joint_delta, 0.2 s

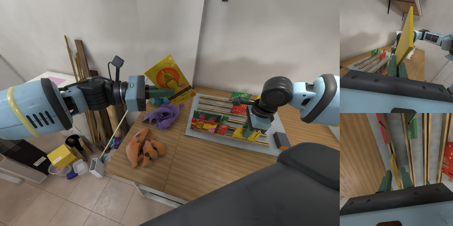R joints 83 88 -67 124 83 -82 -18, 365 -429 71, 0 0 -100, 81 -58 1, 26. L joints 118 21 -100 91 10 33 -102, 474 -133 280, -21 -98 -5, -98 21 1, 3. Torso joints 405. Base. Camera 189 -27 510, 64 -23 -73, -34 -94 0

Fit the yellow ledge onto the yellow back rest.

R500501500502500501501474 L500500500500500500500497 B500500500
